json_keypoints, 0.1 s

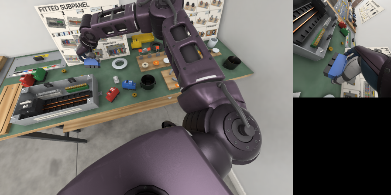R 611 13 966, 18 -12 -98, 56 83 0, 48, tips 12 -2 104, 13 80 105, 5 38 53, -9 35 47, -18 35 43. Base. Camera 108 -34 1333, 41 -23 -88, -50 -87 0
{"arm": {"points": [589.2, 27.5, 1082.9, 591.6, -15.2, 965.8, 629.5, 41.1, 965.7], "thumb": [11.9, -1.7, 104.4], "index": [13.0, 79.8, 105.0], "middle": [5.1, 37.6, 52.7], "ring": [-8.7, 35.1, 47.4], "little": [-18.2, 35.2, 42.6]}, "base": [0.0, 0.0, 0.000]}

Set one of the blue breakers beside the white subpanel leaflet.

{"arm": {"points": [589.7, 45.1, 1072.1, 628.7, -4.0, 966.5, 652.6, 43.1, 966.6], "thumb": [13.4, 15.4, 105.3], "index": [13.7, 62.7, 105.9], "middle": [5.1, 37.6, 52.6], "ring": [-8.9, 35.3, 47.4], "little": [-17.9, 35.2, 42.5]}, "base": [0.0, 0.1, 0.000]}
